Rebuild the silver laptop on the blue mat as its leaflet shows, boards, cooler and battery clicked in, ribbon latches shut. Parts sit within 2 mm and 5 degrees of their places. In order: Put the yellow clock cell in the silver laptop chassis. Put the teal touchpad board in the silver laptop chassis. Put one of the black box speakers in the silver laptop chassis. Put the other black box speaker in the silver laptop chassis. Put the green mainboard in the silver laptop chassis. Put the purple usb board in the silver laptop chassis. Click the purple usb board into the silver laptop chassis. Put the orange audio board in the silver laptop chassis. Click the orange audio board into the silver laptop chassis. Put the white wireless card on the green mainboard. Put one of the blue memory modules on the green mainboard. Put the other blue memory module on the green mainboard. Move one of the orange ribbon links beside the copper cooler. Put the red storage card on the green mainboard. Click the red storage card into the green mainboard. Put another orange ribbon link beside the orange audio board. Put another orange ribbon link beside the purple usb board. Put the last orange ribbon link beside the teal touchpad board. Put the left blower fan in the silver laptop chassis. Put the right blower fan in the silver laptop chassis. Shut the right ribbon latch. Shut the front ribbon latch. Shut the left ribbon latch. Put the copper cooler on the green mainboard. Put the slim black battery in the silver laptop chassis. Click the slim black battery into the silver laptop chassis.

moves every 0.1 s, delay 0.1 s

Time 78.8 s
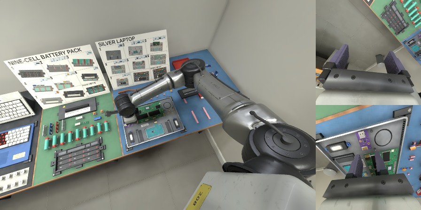C562 R467658312500600501478499597033e539599341 L366571219500600500568500573094e395539144 E452562

R563496527500519499500e566486511
R563496528500519499500
R562497528500519499500
R562497527499519500500
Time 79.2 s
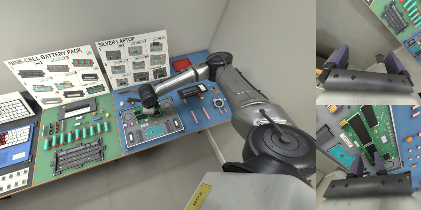C562 R492656323500600501504499600030e565594345 L366572219500600500568500573094e395539144 E452562

R563498527500519500500
R563498528500519500500
R562499528500518500500
R562499528500519500500
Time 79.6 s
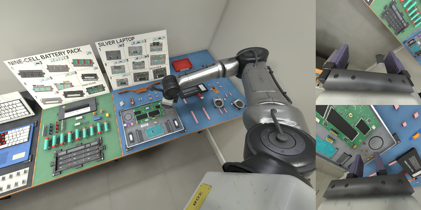C562 R518655334500600501531499595030e593587342 L366572219500600500568500573094e395539144 E452562

R563500527500519500500
R563501528500519500500
R563502528500519500500
R562502528500519500500
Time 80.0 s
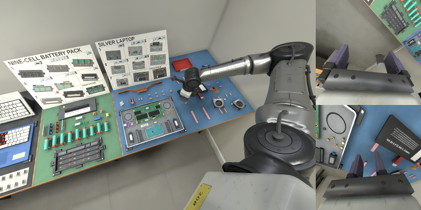C562 R544656345500600501555500583030e614575332 L366572219500600500568500573094e395539144 E452562

R562503527499518500500
R562503528500518500500e525481478
R563504528500519500500
R561504527500519500500
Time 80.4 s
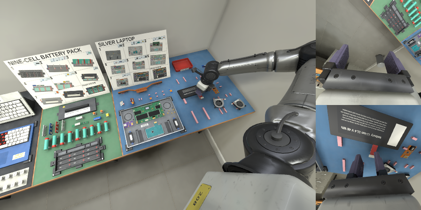C562 R570656356500600500575500566030e627564323 L366571219500600500568500573094e395539144 E452562

R558504525500517499500
R553504524500516499500
R545505520500514500500
R535507515500511500500
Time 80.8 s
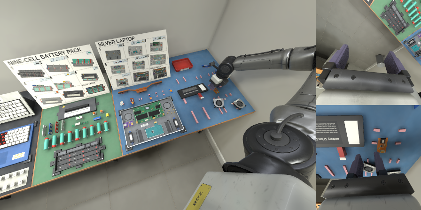C562 R593658366500600500589500545030e632559317 L366571219500600500568500573094e395539144 E452562

R522510509501506500500
R511512505501503500500
R503509502
hold
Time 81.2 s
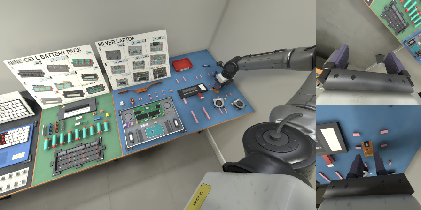C562 R602662369500600500593500538030e631560317 L366571219500600500568500573094e395539144 E452562

hold
hold
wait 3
R497503507499501500470
R494507512
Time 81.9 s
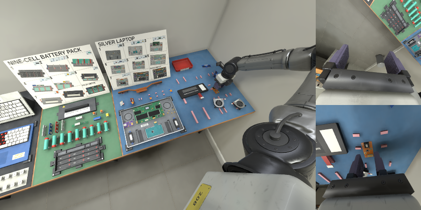C562 R602662370500600501593500538030e631560317 L366571219500600500568500573094e395539144 E452562

R493511512
R496511507
R499508503
hold
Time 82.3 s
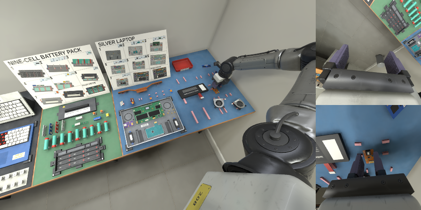C562 R600666374500600500593501537022e628564321 L366571219500600500568500573094e395539144 E452562

hold
hold
hold
hold
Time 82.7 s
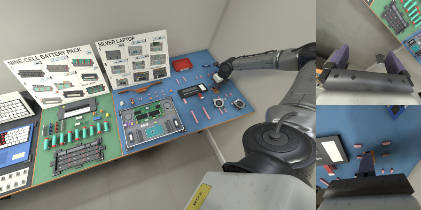C562 R600667374500600500593500537000e628565322 L366571219500600500568500573094e395539144 E452562

hold
R500505500
R500509500
R500510500
R500507500
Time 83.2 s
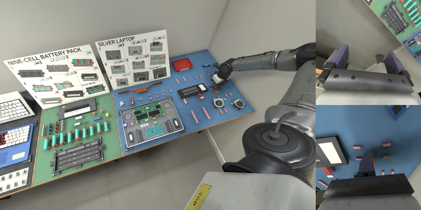C562 R600669374500600500593500537000e627565322 L366571219500600500568500573094e395539144 E452562

R500506500
R500505500
R500504500
R500505500
R502505500
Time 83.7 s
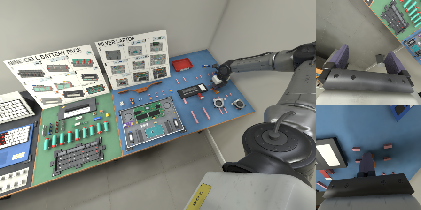C562 R600671374500600500593500537000e626566323 L366571219500600500568500573094e395539144 E452562

R503505501
R505506501
R506506501
R505506500500500499500
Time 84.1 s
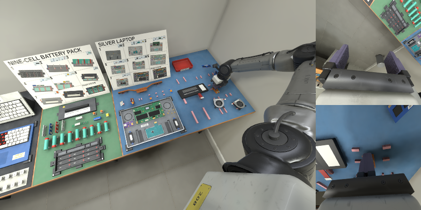C562 R600671375499600500593501537000e626566323 L366571219500600500568500573094e395539143 E452562

hold
hold
R502495498
R503484497
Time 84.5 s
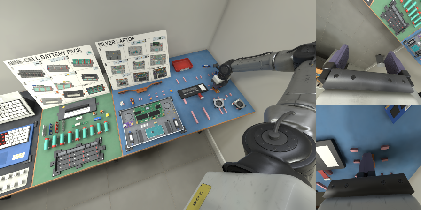C562 R601671375500600500593500537000e626566323 L366571219500600500568500573094e395539143 E452562

R503473496
R503472494500500500524e515487484
R503487494e509494490
R502504495
